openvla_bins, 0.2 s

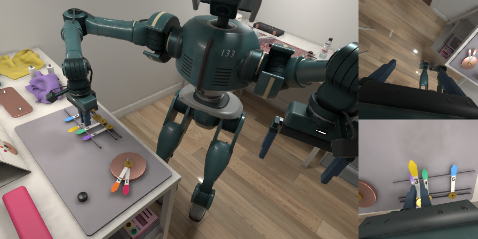R -331 6 843, -11 75 65, -75 -49 44, 11. L 226 87 470, -12 75 65, -90 -36 26, 110. Base. Camera 664, 12 -75 -65

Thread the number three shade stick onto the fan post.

147 148 108 128 124 125 1 128 128 128 128 128 128 255 128 128 128
